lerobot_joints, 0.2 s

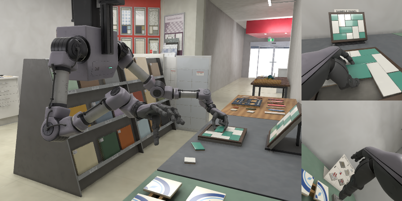R joints 0 20 126 147 55 -155, 546 -352 225, 56 -56 -61, 69 -8 72, 96, tips 15 -12 123, 26 105 124, 5 106 125, -16 106 122, -40 102 103. L joints 33 28 53 68 -59 -17, 634 404 38, 8 -57 -82, -100 -4 -8, 28, tips 15 -17 124, 23 -75 126, 5 -45 63, -12 -43 56, -28 -41 51. Torso joints 520. Base. Camera 785 -1081 467, -37 91 -18, 92 38 1
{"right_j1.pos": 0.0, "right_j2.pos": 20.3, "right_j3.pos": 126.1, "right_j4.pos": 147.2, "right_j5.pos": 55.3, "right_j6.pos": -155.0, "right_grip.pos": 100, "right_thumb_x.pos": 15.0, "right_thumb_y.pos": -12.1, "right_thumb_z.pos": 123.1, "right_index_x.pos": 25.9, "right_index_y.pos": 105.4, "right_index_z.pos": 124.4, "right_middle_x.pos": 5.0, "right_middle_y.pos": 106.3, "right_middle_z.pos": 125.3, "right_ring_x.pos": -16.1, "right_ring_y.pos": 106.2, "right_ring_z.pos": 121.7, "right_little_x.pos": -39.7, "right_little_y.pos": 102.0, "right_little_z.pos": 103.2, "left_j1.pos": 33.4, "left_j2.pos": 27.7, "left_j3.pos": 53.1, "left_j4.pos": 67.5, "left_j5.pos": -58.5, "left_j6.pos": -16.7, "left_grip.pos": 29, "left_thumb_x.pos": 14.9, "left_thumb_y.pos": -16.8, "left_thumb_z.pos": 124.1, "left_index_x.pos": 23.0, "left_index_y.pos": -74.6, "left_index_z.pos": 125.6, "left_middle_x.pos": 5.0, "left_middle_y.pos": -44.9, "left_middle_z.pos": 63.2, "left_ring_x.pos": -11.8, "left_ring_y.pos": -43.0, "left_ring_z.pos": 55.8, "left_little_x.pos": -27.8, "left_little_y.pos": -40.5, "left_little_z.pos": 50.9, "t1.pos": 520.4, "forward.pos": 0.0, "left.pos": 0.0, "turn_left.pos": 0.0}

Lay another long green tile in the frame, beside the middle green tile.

{"right_j1.pos": 0.0, "right_j2.pos": 20.3, "right_j3.pos": 126.1, "right_j4.pos": 147.2, "right_j5.pos": 55.3, "right_j6.pos": -155.0, "right_grip.pos": 100, "right_thumb_x.pos": 15.0, "right_thumb_y.pos": -12.0, "right_thumb_z.pos": 123.1, "right_index_x.pos": 25.9, "right_index_y.pos": 105.4, "right_index_z.pos": 124.4, "right_middle_x.pos": 5.0, "right_middle_y.pos": 106.3, "right_middle_z.pos": 125.3, "right_ring_x.pos": -16.1, "right_ring_y.pos": 106.2, "right_ring_z.pos": 121.8, "right_little_x.pos": -39.7, "right_little_y.pos": 102.0, "right_little_z.pos": 103.2, "left_j1.pos": 34.2, "left_j2.pos": 27.4, "left_j3.pos": 51.5, "left_j4.pos": 67.6, "left_j5.pos": -58.4, "left_j6.pos": -17.7, "left_grip.pos": 27, "left_thumb_x.pos": 15.0, "left_thumb_y.pos": -16.8, "left_thumb_z.pos": 124.1, "left_index_x.pos": 23.0, "left_index_y.pos": -74.7, "left_index_z.pos": 125.6, "left_middle_x.pos": 5.0, "left_middle_y.pos": -44.9, "left_middle_z.pos": 63.2, "left_ring_x.pos": -11.6, "left_ring_y.pos": -43.0, "left_ring_z.pos": 55.8, "left_little_x.pos": -27.6, "left_little_y.pos": -40.6, "left_little_z.pos": 50.9, "t1.pos": 520.4, "forward.pos": 0.0, "left.pos": 0.0, "turn_left.pos": 0.0}
